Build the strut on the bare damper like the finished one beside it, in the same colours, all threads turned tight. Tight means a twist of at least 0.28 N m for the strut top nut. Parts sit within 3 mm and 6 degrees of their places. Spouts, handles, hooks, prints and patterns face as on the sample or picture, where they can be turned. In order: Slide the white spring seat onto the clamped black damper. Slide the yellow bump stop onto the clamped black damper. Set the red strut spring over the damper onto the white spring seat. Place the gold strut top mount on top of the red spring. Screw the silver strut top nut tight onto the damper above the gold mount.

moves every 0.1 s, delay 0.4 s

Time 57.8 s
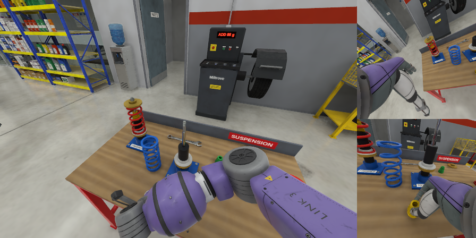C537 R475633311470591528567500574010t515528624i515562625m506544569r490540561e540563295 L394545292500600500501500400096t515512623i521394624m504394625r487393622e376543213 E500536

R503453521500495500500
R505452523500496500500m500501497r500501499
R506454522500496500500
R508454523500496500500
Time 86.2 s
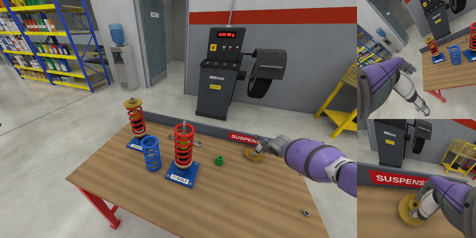C537 R606640370478596520567500574014t516526624i516568625m506543570r490540562e603562273 L394545292500600500501500400096t515512623i521394624m504394625r487393622e376543213 E500536

R473458494500492500500t499492503i498508503m500500508r500499508e512480492
R481474496500495500500t499494503i499506503r500499508
R492491498t499496503i499505503
R499499500t500502501i500498501
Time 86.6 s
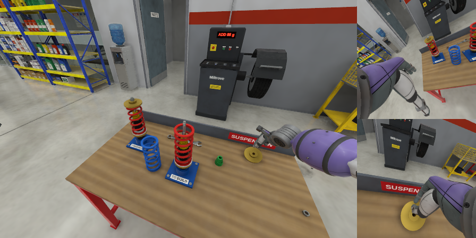C537 R599622369476595518560500580000t516538621i517555622m506543566r490541558e610552269 L394545292500600500501500400096t515512623i521394624m504394625r487393622e376543213 E500536

Rt500504500i500497500
R500500500t500505500i500496500
Ri501495500
Rt500503500
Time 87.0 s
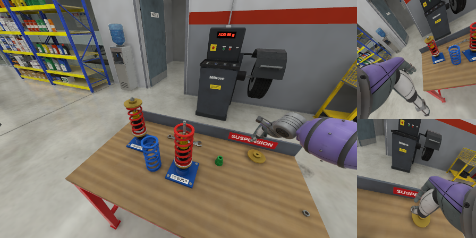C537 R593613367476596517555500583003t515534624i516560625m506543574r490540566e612549268 L394545292500600500501500400096t515512623i521394624m504394625r487393622e376543213 E500536

Rt500503500i501495500
R502501500t500495500i499505500
R507503500500502500500t499489500i498512499
R514506500500504500500t499483500i498517499
